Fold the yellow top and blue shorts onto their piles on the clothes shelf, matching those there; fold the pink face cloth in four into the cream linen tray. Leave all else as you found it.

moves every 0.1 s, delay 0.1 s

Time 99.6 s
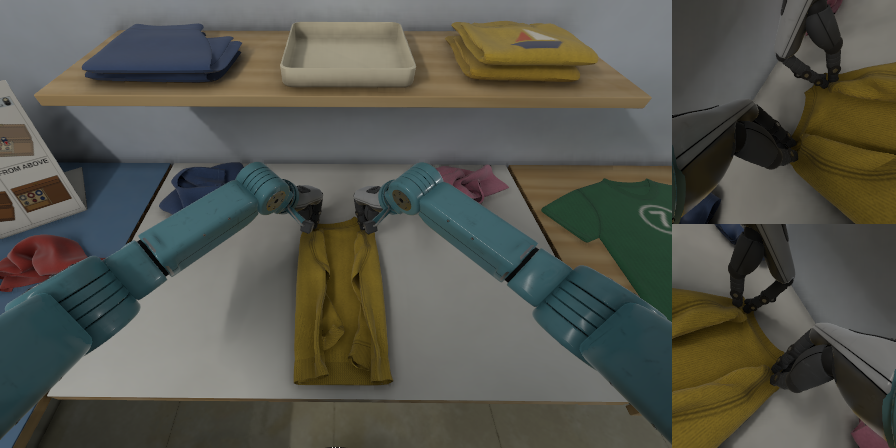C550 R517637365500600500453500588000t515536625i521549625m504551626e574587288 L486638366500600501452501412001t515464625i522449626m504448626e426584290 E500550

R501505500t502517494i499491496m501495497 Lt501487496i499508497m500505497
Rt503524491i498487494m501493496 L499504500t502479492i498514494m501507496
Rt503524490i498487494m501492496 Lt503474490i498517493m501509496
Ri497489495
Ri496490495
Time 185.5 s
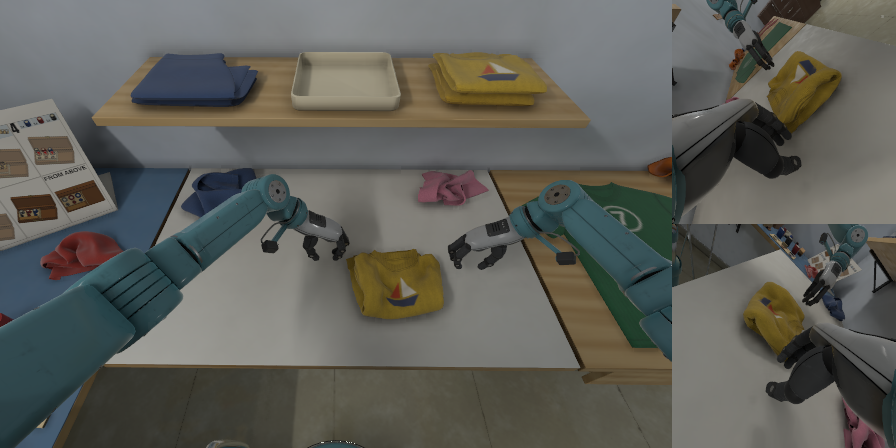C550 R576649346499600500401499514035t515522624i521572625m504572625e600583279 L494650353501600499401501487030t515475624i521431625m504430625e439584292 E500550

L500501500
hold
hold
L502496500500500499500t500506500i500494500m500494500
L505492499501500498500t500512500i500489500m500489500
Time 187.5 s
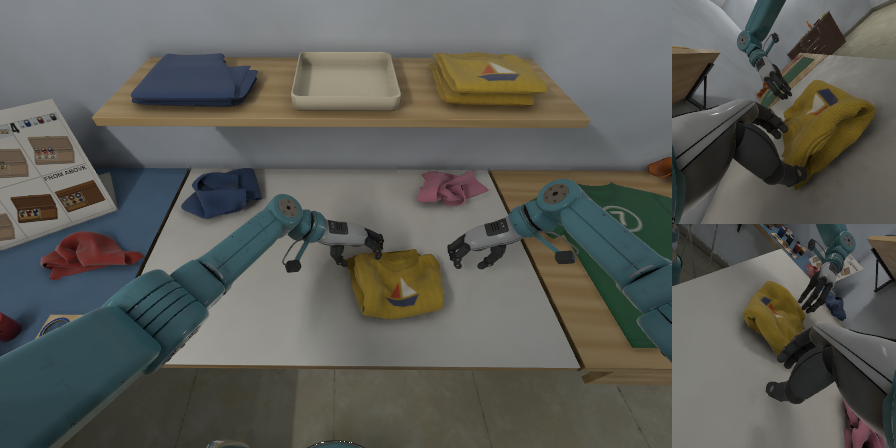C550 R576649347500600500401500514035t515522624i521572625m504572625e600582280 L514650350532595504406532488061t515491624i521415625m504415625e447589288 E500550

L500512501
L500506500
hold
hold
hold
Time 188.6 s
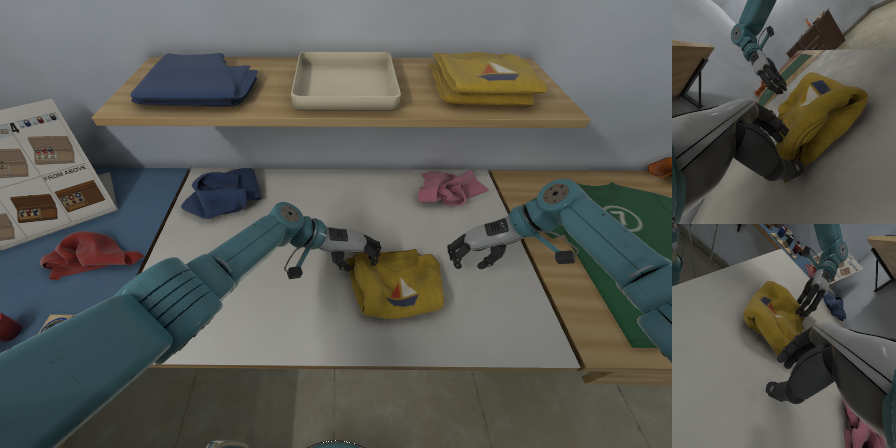C550 R576649347500600500401500514035t515522624i521572625m504572625e600582279 L514655350532595505406532488041t515480624i521424625m504425625e451586290 E500550

L499501500t501488497i500508498m500503499
Lt501482495i499511497m500506498
Lt501485496
Lt501491498i500507499m500505499
Lt500498500i500503500m500503500
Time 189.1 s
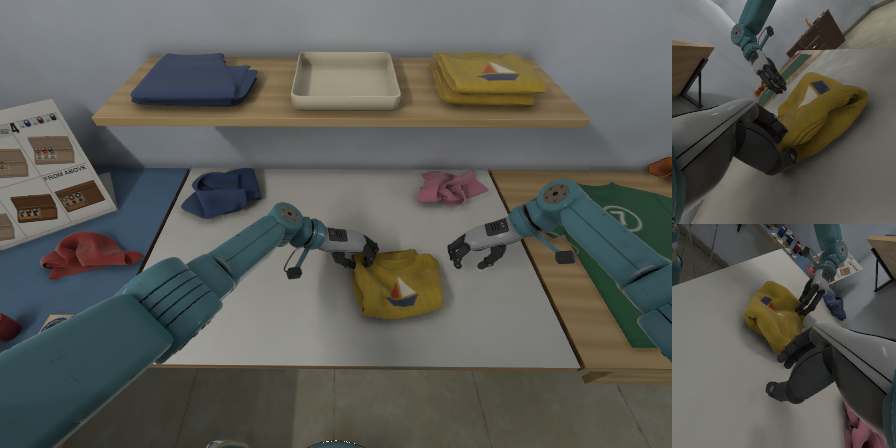C550 R576649347500600500401500514035t515522624i521572625m504572625e600582279 L514655350532595505406532488014t516464621i521437623m504433624e451586290 E500550

Lt500503502i500500501m500501501
Lt499505502i500499501
Lt499505502i500499501m500501501
Lt499504502i500499501
Lt500503501
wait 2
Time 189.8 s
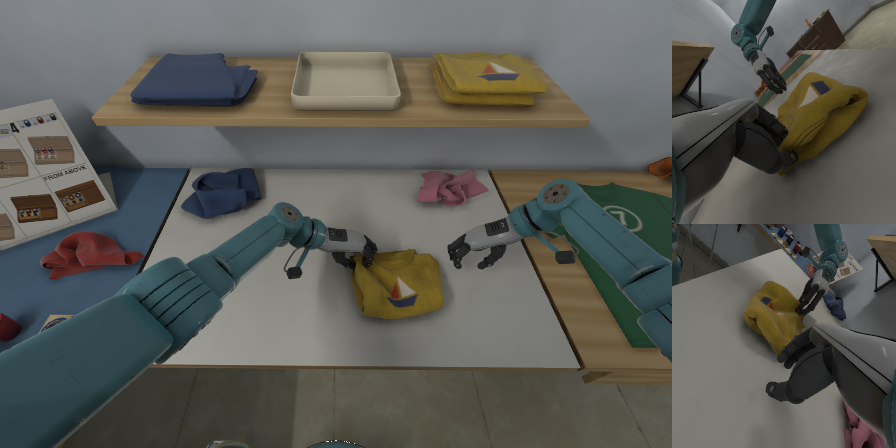C550 R576649347500600500401500514035t515522624i521572625m504572625e600582279 L514655350532595505406532488014t515467623i521438625m504437625e451586290 E500550

hold
R500501500500500501500 Lt500501500i500499500
R500503500500500502500 Lt500501501
R500505501501499504500
R499506501501499505500
R498506501501499505500 Lt500501500
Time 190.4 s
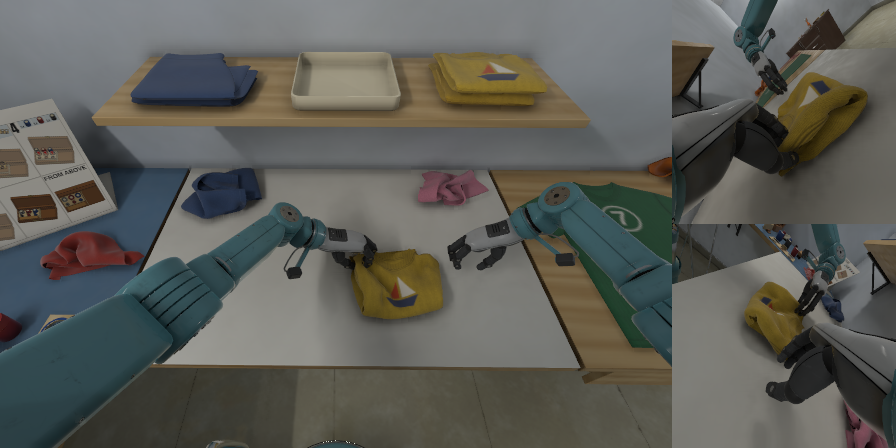C550 R576651347496600500401496513035t515522624i521572625m504572625e599583280 L514655350532595505406532488016t515468624i521438625m504437625e451586290 E500550

R498507502501499506500
R497507502501499507500 L501500500
R496506501501499506500 Le497498502
R495505501501500506500
R494504501501500506500 L499500500
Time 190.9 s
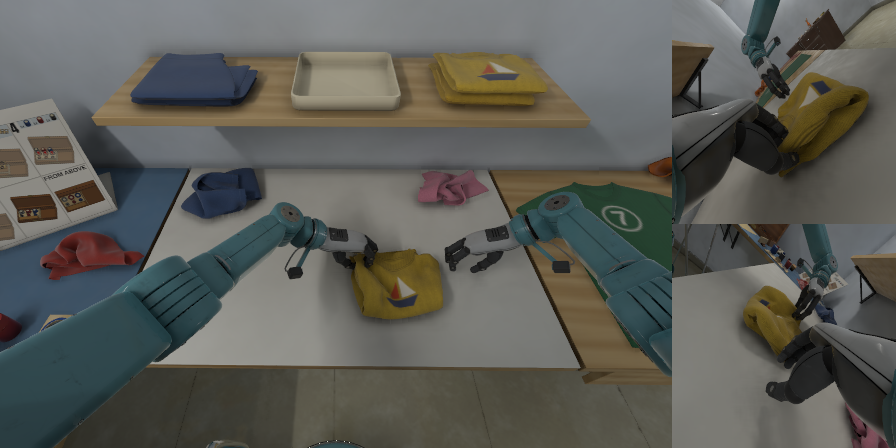C550 R574654347486599501402486512035t515522624i521572625m504572625e593582284 L514655350532595505406532488017t515469624i521437625m504437625e451586290 E500550

R493503500501499506500e482489517
R493502500501499504500e483489516
R491501501e494500503 L503500500
R488501500500500501500e505511490 L505501500e504496502
R487501500 L506501500e507495503
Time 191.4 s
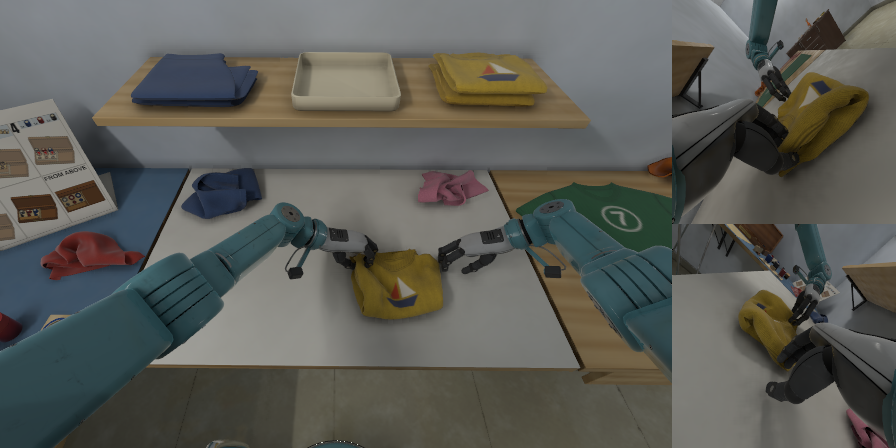C550 R570655348477597503403477510035t515522624i521572625m504572625e586580290 L515655350532595505406532488017t515469624i521437625m504437625e452585291 E500550

R486500500 L506501500e511494502
R487500500 L506501500
R491500500 L505501500
R495500500 L503500500
hold
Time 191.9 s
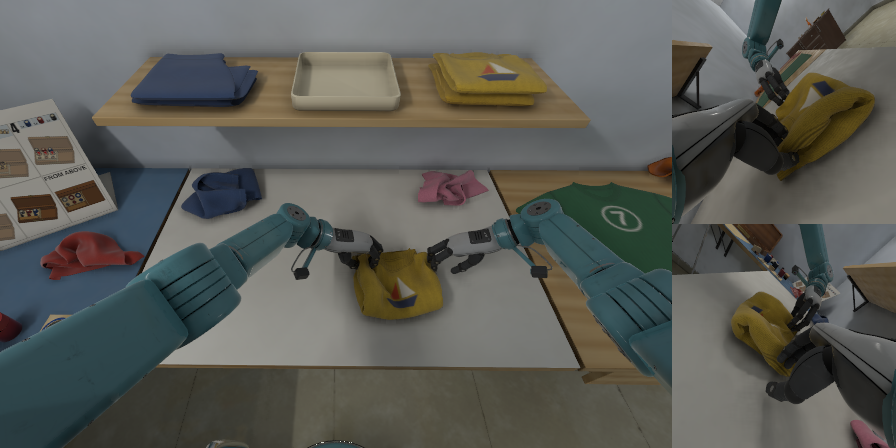C550 R564655348477597503403477511035t515522624i521572625m504572625e589584285 L518656350532595505406532488017t515469624i521437625m504437625e458581292 E500550

hold
hold
hold
R503499500t500495500i500505500m500505500 L499498501t500501500i500499500m500499500e489505500
R506498500 L498496501t500506501i500494501m500494501e479509499
R508497501 L498494500t500511501i500488501m500489501e475508499
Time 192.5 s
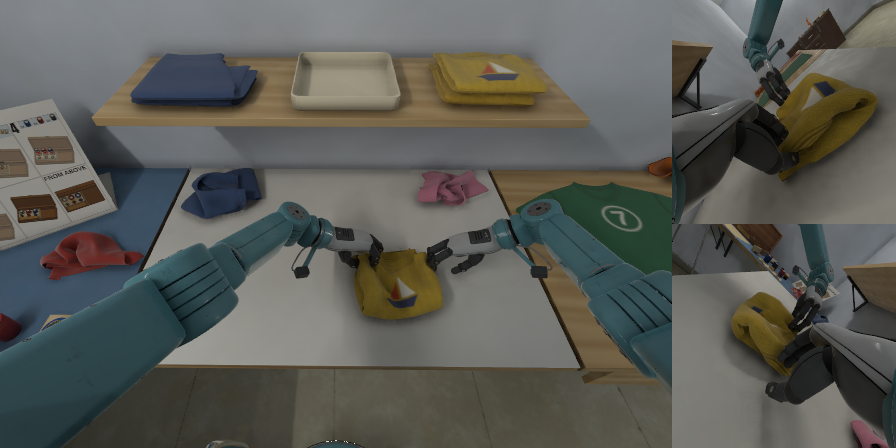C550 R564655348477597503403477511039t515520624i521574625m504574625e589585285 L517655351531595505406532488018t515470624i521437625m504436625e457581292 E500550

R509495500i500501500 L498491499t500512500i500488500m500489500e476505500
R509493500 L498489499
R508492499 L498489499
R506491499 L499489500
R506490499 L499489500
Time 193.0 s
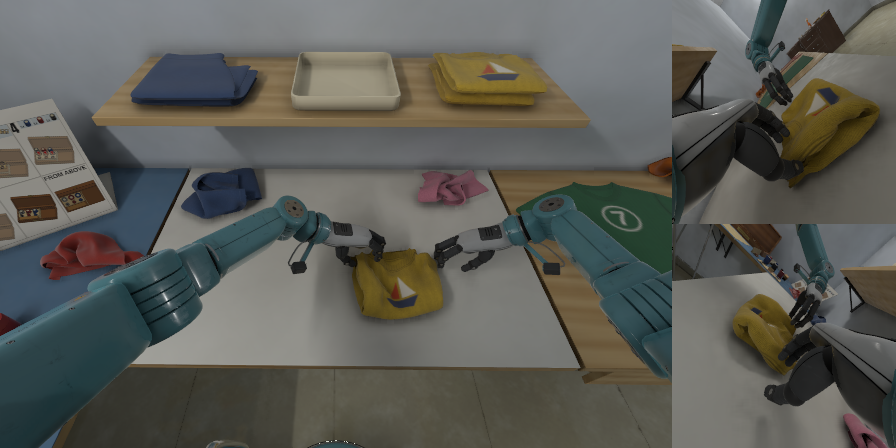C550 R568652348477597503403477511044t515517624i521576625m504577625e591583284 L516650350531595505406532488043t515482624i521424625m504424625e446584293 E500550

R505488498 L499489500
R504487498 L499490500
R503488498 L500491500
R501492498 L500493500
R500496499
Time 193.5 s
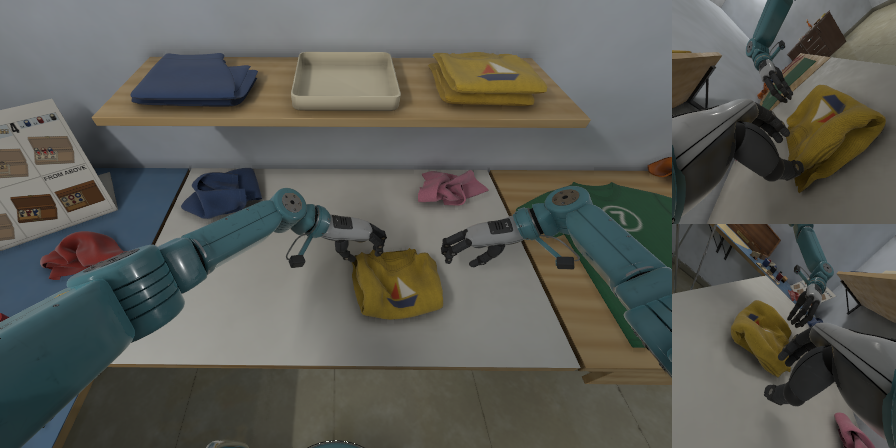C550 R571646347477597503403477511044t515517624i521576625m504577625e597584281 L516645350532595505406532488044t515482624i521424625m504424625e440583293 E500550

hold
hold
hold
R500497497500503500500 L496497496500497500500
R500493493500506500500 L491494491500493501500
R500490488500510501500 L485491485499490501500
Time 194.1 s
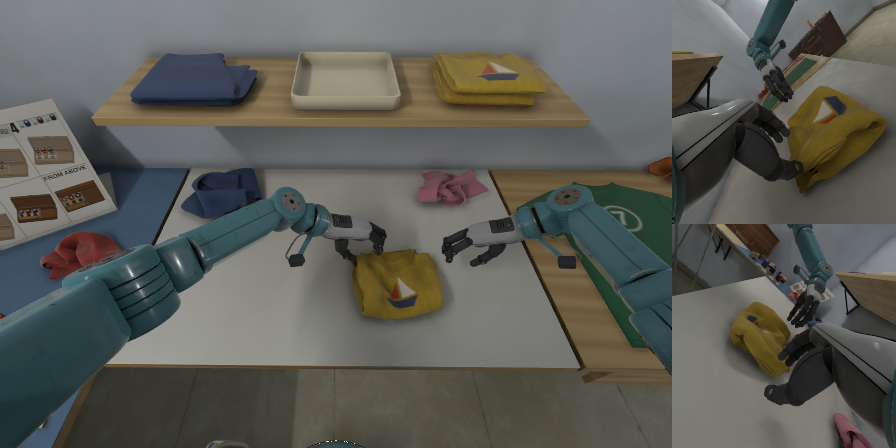C550 R570645346477597503403477512044t515517624i521576625m504577625e599584278 L516644350531595505406532486044t515482624i521424625m504424625e437583293 E500550

R500488485500513501500 L484489481499488501500
R500489483500514501500 L485489480499487501500
R500490483500514501500 L489491478499487501500
R500491483500513501500 L492492476498488501500e474497492
R500493481501514501500e522493466 L494493474498487501500e480518478
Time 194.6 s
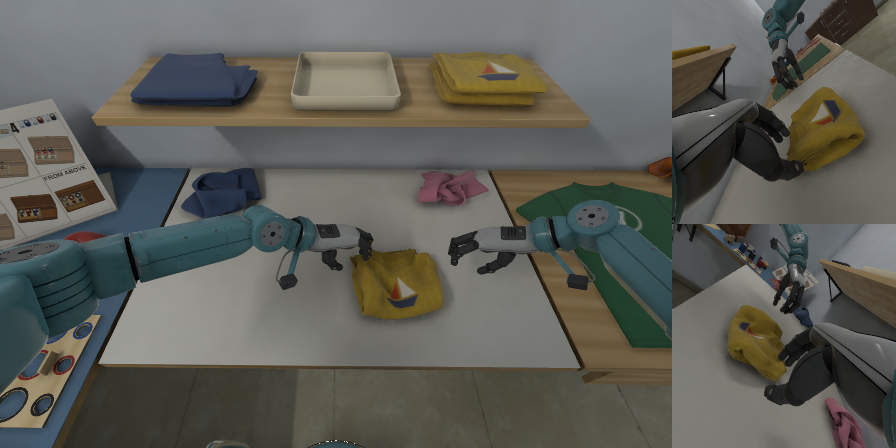C550 R571640340478597508408476531044t515517624i521576625m504577625e611587261 L508639342527596510410529468044t515482624i521424625m504424625e416577292 E500550

R500494479501516502500 L494495474498484501500e486532468
R499496476500517502500 L497496475499483501500e494536465
R497498475500518501500 L500499474500482501500e501535465
R492501474500518500500 L505500472500482501500e509534465
R486502474500518500500 L509502471500482501500e516533466
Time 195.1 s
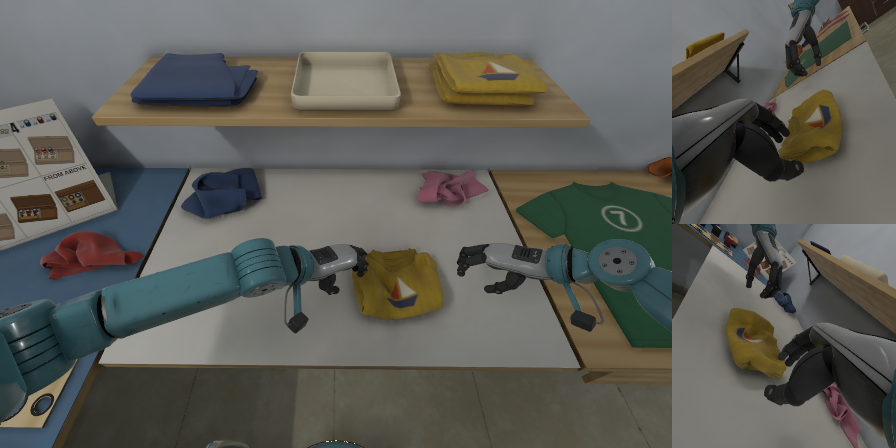C550 R570637328480597515423475558044t515517624i521576625m504577625e622581243 L506637327522596515423526442044t515482624i521424625m504424625e410592277 E500550

R481504474500516501500 L512504472500483501500e521530468
R480504477500514501500 L514505474501485500500e523525472
R484504482500512501500 L513504479501488500500e521519477
R489504487500509500500 L511504485500492500500
R494502493500505500500 L506502492500496501500
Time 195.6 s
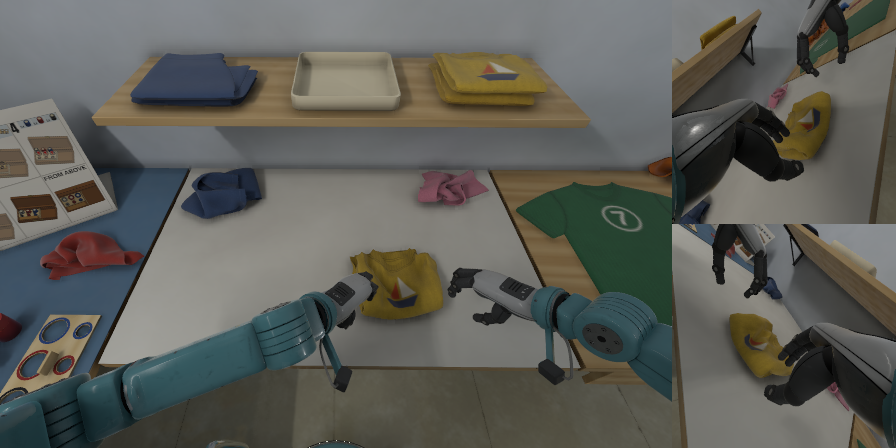C550 R562638316484597520440474576044t515517624i521576625m504577625e622583229 L511638314517596520440526424044t515482624i521424625m504424625e419606262 E500550

R498501498
hold
L500501500500500500500
hold
hold
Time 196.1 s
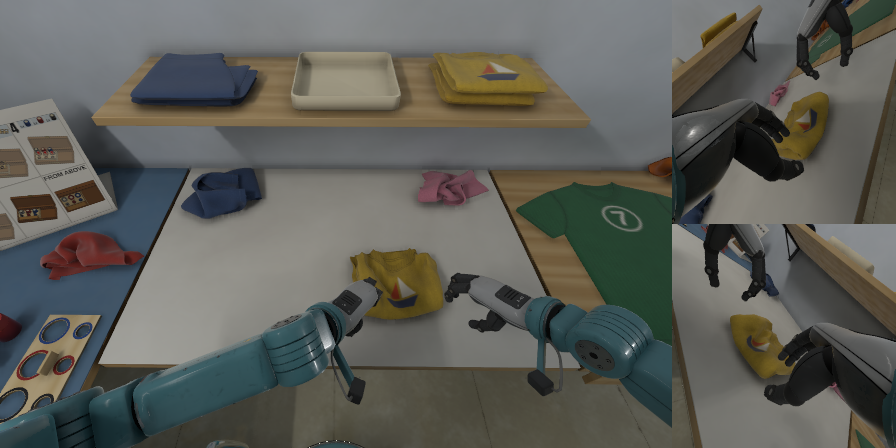C550 R560639314485597521445474579044t515517624i521576625m504577625e619586225 L513639312515597521445526421044t515482624i521424625m504424625e422607260 E500550

R499500500501500500500t500494500i500506500m500506500 L502500500501499499500t500505500i500495500m500494500
R498501500503501501500t500492500i500508500m500508500 L503501500503498498500t500508500i500492500m500492500
R497502499505502503500 L504502499504497498500
R496502499506503504500 L504503499506495497500
R495504500506503504500 L505504499507494497500
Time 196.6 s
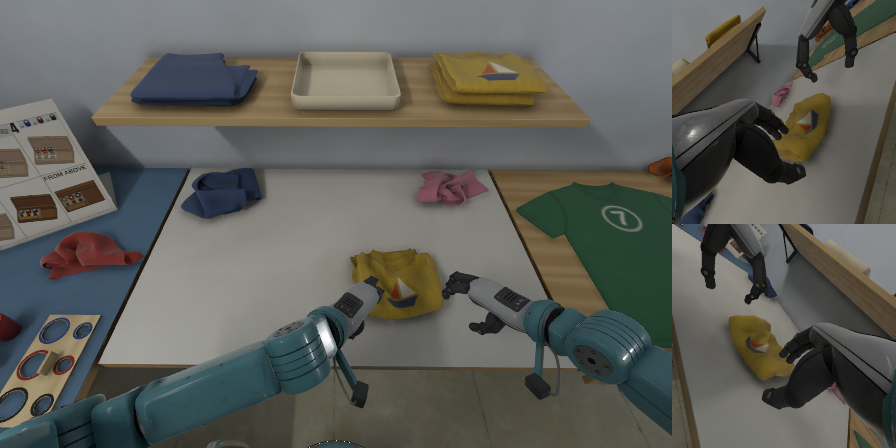C550 R560639314483595525446470579058t515511624i521583625m504584625e618587223 L514639312517595525447530420057t515489624i521417625m504417625e423608257 E500550

R494505500507503504500 L505506499507494496500
R494507500507504504500 L506507500508494496500
R494508500508504504500 L505509500508493496500
R494509500508504504500 L505510501508493496500
R494510501508504504500 L505511501508493496500
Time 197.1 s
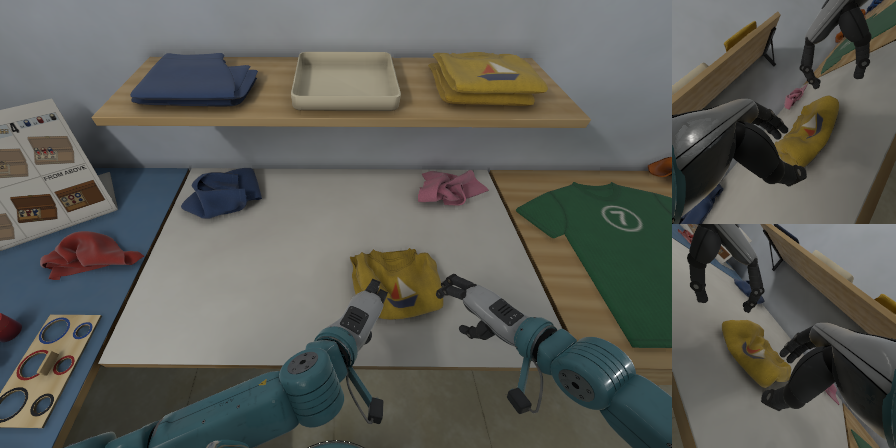C550 R556642314478590538454457578060t515510624i521584625m504585625e612592217 L517642312519590539459543420059t515490624i521416625m504416625e428612248 E500550

R494511502507504504500 L504512502508494496500
R494513504507503504500 L504513504508494497500
R494516508507503504500 L504515508507494497500
R495517512506503503500 L503517511506494498500
R496515512505503502500 L502514511505495498500
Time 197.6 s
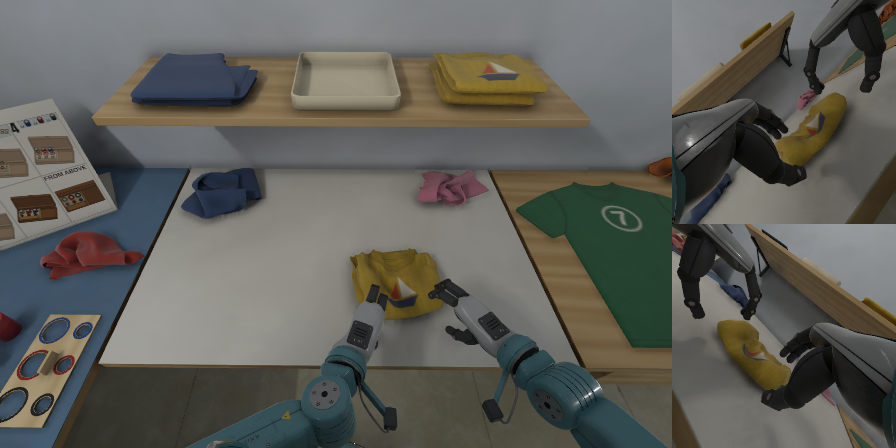C550 R554647316475583550462444574060t515510624i521584625m504585625e605598215 L519648314520583552470556422059t515490624i521416625m504416625e436614240 E500550

R497512508503502502500 L502510508504497499500
R499506504502501501500 L501505505
R500502502
hold
Lt500501500
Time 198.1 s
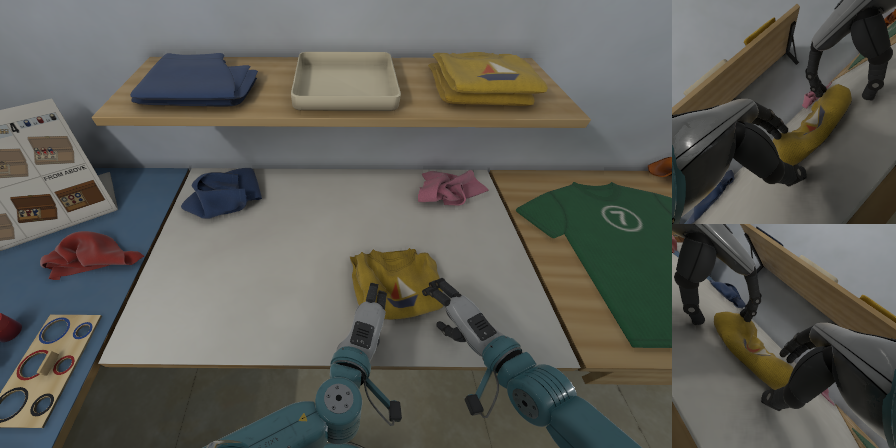C550 R552653321474579556466438571060t515510624i521584625m504585625e601601218 L520653318518579559476561425059t515490624i521416625m504416625e440614241 E500550

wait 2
R500501501t500507500i500495500m500495500 L500501501t500495500i500505500m500505500
L500502502
R499502502i500495500m500495500 L501503503t500495500i500505500m500505500
R499502502t500504500i500495500m500495500 Lt500496500i500505500m500505500
R499502502t500503500i500495500m500495500 L501502502t500496500i500505500m500505500
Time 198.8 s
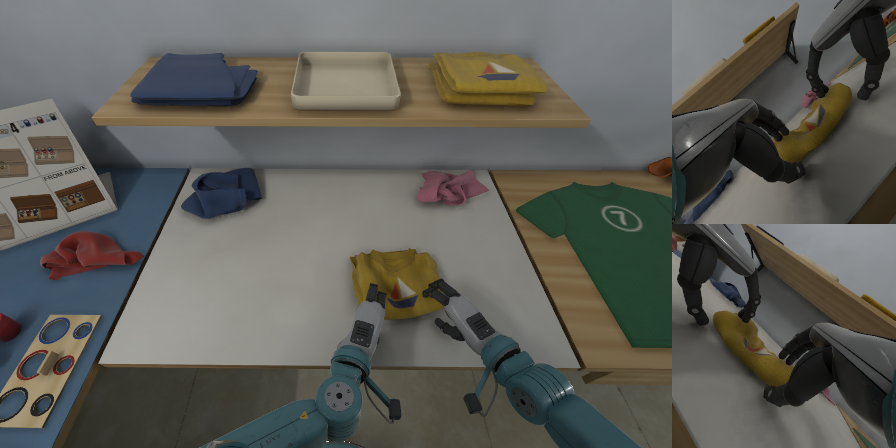C550 R552653321475579556466438571049t515516624i521580625m504580625e601602218 L520653319518579559476561425050t515486624i521421625m504421625e440614242 E500550

R499502502t500503500i500495500m500495500 L500502502500500499500t500496500i500505500m500504500
R499502503t500503500i500495500m500495500 L500502503t500496500i500505500m500504500
R499502503t500503500i500496500m500496500 L500502503t500496500i500505500m500504500
R499502502t500503500i500496500m500496500 L501502502t500496500i500505500m500504500
R499502502t500503500i500496500m500496500 L501502502t500496500i500505500m500504500
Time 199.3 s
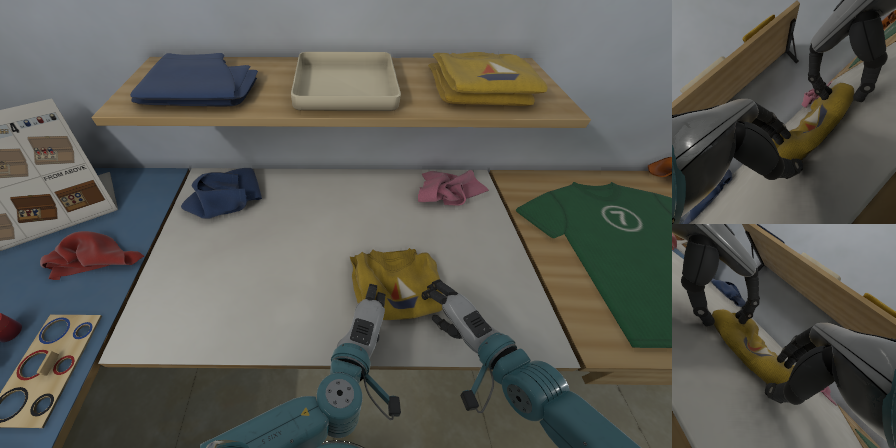C550 R551654323475579556466438571037t515520624i521572625m504572625e600602220 L520654320519579559477562425037t515480624i521429625m504428625e441614242 E500550

R499502502t500503500i500496500m500496500 L501502502t500496500i500505500m500504500
R499502502t500504500i500496500m500496500 L501502503t500496500i500505500m500504500
R499502502i500496500m500496500 L501502503t500496500i500505500m500504500
R499502503t500503500i500496500m500496500 L501502503t500496500i501505500m500504500
R498502503t500504500i500495500m500496500 L500502503t500496500i501505500m500505500
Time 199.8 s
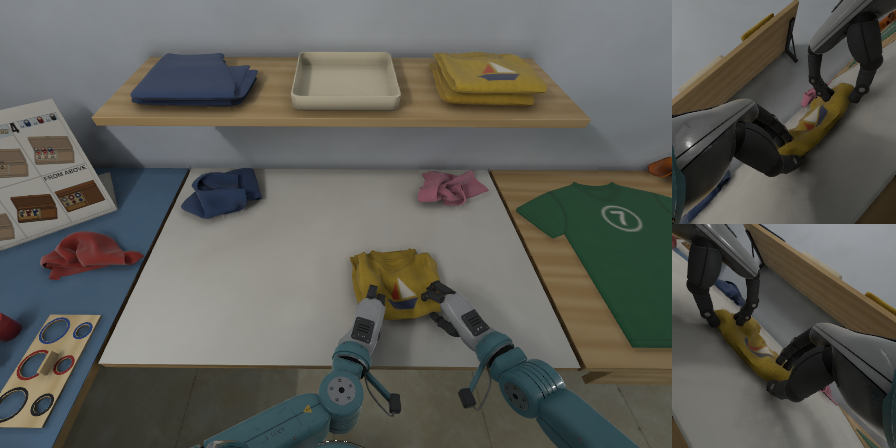C550 R551655324475579556466438571025t515525624i521565625m504566625e600603221 L520655322519579559477562425023t516473624i521437626m504434625e442614243 E500550

R498502502i500495500m500495500 L500502503t499496500i500506500m500505500
R499503502t500504500i500495500m500495500 L500502503t499496500i500506500m500505500
R499503502t500504500i500494500m500495500 L501502502t499495500i500506500m500505500
R499503502t499504500i500494500m500495500 L501503502t500495500i500507500m500506500
R499503503t499504500i500493499m500494499 L500503503t500494500i500508499m500506500
